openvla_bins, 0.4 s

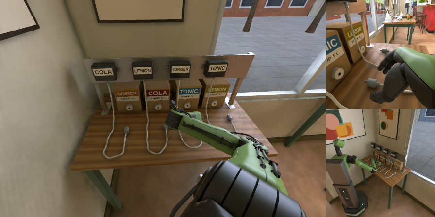R 153 54 758, 2 19 98, 99 -13 1, 54, tips 15 12 124, 23 81 125, 7 81 125, -10 40 66. Base. Head -46 40. Camera 630, 0 -76 -65

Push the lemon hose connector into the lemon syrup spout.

133 133 136 132 123 125 145 128 128 128 128 128 128 128 128 128 128 128 128 128 128 128 128 128
